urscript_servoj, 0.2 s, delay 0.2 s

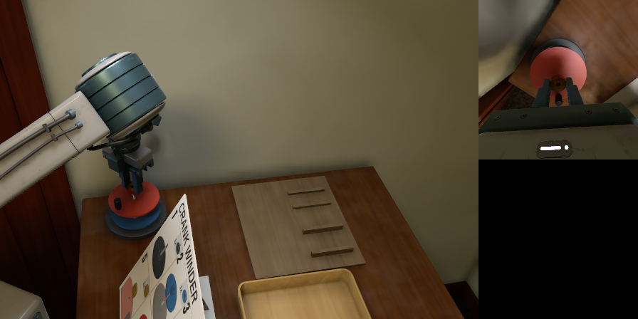R joints 47 61 55 109 -68 51 -123, 544 -57 111, 1 -1 -100, -21 -98 1, 27. Torso joints 609. Base. Camera -154 -577 924, 71 26 -65, 37 -93 3
servoj([0.8160, 1.0704, 0.9637, 1.8954, -1.1927, 0.8933, -2.1416])
rq_move(192)
set_torso([0.609])
set_base([0.000, 0.000, 0.0000])

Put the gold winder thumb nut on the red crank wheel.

servoj([0.8113, 1.0830, 0.9571, 1.8868, -1.1927, 0.8946, -2.1549])
rq_move(215)
set_base([0.000, 0.000, 0.0002])
